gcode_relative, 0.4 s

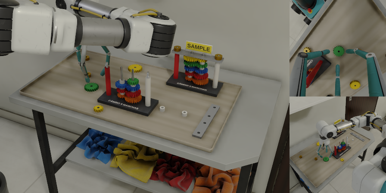R 506 -53 69, -1 0 -100, 95 32 -1, 64, tips 0 -38 199, 34 20 200, -33 19 199. Base. Camera -379 -822 739, 71 43 -55, 52 -85 0

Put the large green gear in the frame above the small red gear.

G91 G1 X0.6 Y2.0 Z-11.6 A0.0 B0.0 C0.4 S64.3
